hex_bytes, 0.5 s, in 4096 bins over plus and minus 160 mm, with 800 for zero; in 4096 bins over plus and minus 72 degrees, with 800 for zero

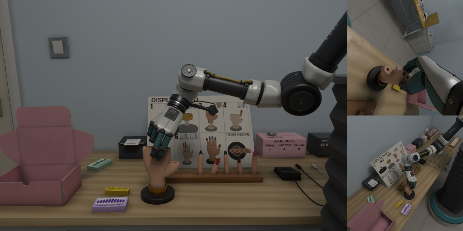R -49 248 733, -42 90 11, -24 1 -97, 23, tips 15 27 124, 24 65 126, 7 65 125, -10 43 56, -22 42 51. Base. Camera 387, 0 18 98, 100 2 0

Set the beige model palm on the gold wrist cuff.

8127FB826800800800E987EF73984381387782680184781F800800800800800800800800800
